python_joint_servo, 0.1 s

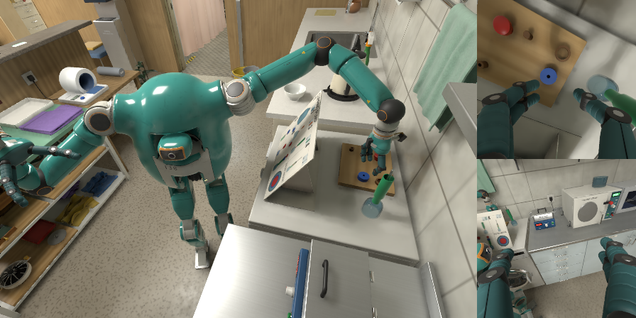R joints 28 55 47 131 -69 93 -87, 330 -278 372, 54 76 -37, 80 -60 -6, 126, tips 0 -75 146, 12 74 147, -12 74 147. L joints 75 121 -92 92 -72 69 -22, 255 673 119, -1 8 -100, 99 -10 -2, 51, tips 0 34 146, 12 -33 147, -12 -33 147. Torso joints 479. Base. Camera 791 148 777, -71 6 -70, 15 99 -7
right.servo_j([0.495, 0.953, 0.827, 2.283, -1.201, 1.625, -1.521])
right.gripper.move(0.126)
right.move_thumb(0.000, -0.075, 0.146)
right.move_index(0.012, 0.074, 0.147)
right.move_middle(-0.012, 0.074, 0.147)
left.servo_j([1.315, 2.117, -1.613, 1.599, -1.253, 1.197, -0.389])
left.gripper.move(0.051)
left.move_thumb(0.000, 0.034, 0.146)
left.move_index(0.012, -0.033, 0.147)
left.move_middle(-0.012, -0.033, 0.147)
torso.move(0.479)
base.move(0.000, 0.000, 0.000)

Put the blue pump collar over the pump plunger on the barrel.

left.servo_j([1.269, 2.101, -1.705, 1.552, -1.140, 1.085, -0.358])
left.move_thumb(0.000, 0.035, 0.146)
